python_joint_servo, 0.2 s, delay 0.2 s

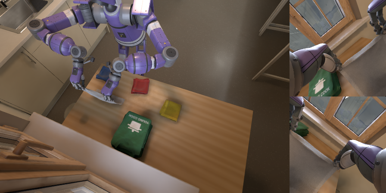R joints 126 48 -107 128 41 -78 95, 517 -136 1015, 20 -2 -98, 97 -10 20, 0, tips 15 40 125, 21 52 126, 6 51 125, -12 47 121. L joints 96 42 -71 114 44 -67 50, 559 58 1016, 19 -8 -98, -91 37 -21, 0, tips 16 -39 125, 22 -51 126, 6 -49 124, -13 -47 122. Torso joints 442. Base. Camera 887 414 1816, -41 -16 -90, -20 98 -8
right.servo_j([2.194, 0.839, -1.869, 2.226, 0.707, -1.368, 1.657])
right.gripper.move(0.000)
right.move_thumb(0.015, 0.040, 0.125)
right.move_index(0.021, 0.052, 0.126)
right.move_middle(0.006, 0.051, 0.125)
right.move_ring(-0.012, 0.047, 0.121)
left.servo_j([1.672, 0.728, -1.234, 1.982, 0.759, -1.177, 0.873])
left.gripper.move(0.000)
left.move_thumb(0.016, -0.039, 0.125)
left.move_index(0.022, -0.051, 0.126)
left.move_middle(0.006, -0.049, 0.124)
left.move_ring(-0.013, -0.047, 0.122)
torso.move(0.442)
base.move(0.000, 0.000, 0.000)

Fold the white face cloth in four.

right.servo_j([2.096, 0.798, -1.924, 2.025, 0.576, -1.206, 1.651])
right.move_thumb(0.022, 0.085, 0.097)
right.move_index(0.018, 0.023, 0.110)
right.move_middle(0.005, 0.038, 0.117)
left.servo_j([1.611, 0.620, -1.271, 1.752, 0.647, -1.035, 0.846])
left.move_thumb(0.022, -0.085, 0.096)
left.move_index(0.018, -0.022, 0.110)
left.move_middle(0.005, -0.038, 0.117)
